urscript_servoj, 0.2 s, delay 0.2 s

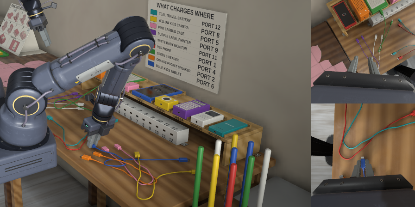R joints 28 48 29 128 -63 22 -40, 334 -108 19, -4 37 -93, 100 9 0, 13. L joints 15 14 -21 88 9 61 -76, 450 438 262, 28 -20 -94, -58 -81 0, 30. Torso joints 539. Base. Camera -403 -1260 696, 62 70 -35, 76 -65 5
servoj([0.4816, 0.8436, 0.5033, 2.2261, -1.1029, 0.3852, -0.7034]) # right
rq_move(226) # right
servoj([0.2557, 0.2414, -0.3667, 1.5430, 0.1535, 1.0603, -1.3242]) # left
rq_move(184) # left
set_torso([0.539])
set_base([0.000, 0.000, 0.0000])

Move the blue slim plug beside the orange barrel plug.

rq_move(198) # right
